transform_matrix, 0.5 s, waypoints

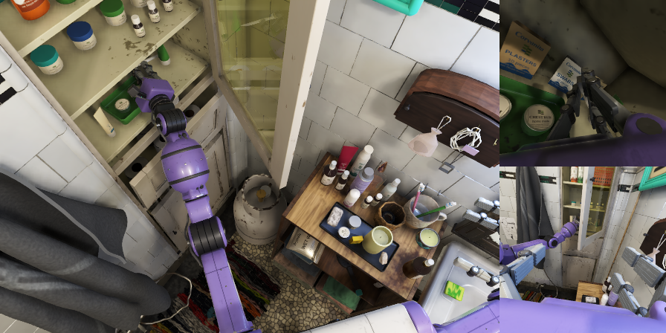R 322 -297 528, 64 76 -12, 75 -65 -11, 128. L 997 411 424, 92 40 -2, 26 -56 79, 9. Camera 194 178 1224, 45 -7 -89, -15 -99 0
right matrix: 0.161 0.751 0.640 0.322 0.021 -0.651 0.759 -0.297 0.987 -0.109 -0.120 0.528; gripper: 0.128
left matrix: -0.306 0.256 0.917 0.997 0.728 -0.558 0.398 0.411 0.614 0.789 -0.016 0.424; gripper: 0.009

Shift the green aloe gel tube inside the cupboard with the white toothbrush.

right matrix: 0.155 0.755 0.638 0.322 0.021 -0.648 0.761 -0.298 0.988 -0.104 -0.116 0.529
left matrix: -0.213 0.199 0.957 0.997 0.769 -0.569 0.290 0.400 0.602 0.798 -0.031 0.424; gripper: 0.000
